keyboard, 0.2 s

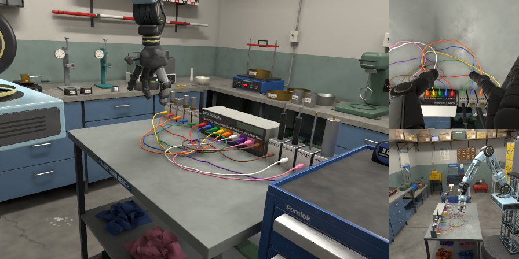R -128 206 1047, 7 99 9, -64 -2 77, 72, tips 0 -49 176, 30 124 157, 0 47 178, -30 125 157. Base. Camera 1242, 2 29 96, 100 -6 0

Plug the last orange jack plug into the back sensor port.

> a2 r9 s18 x1
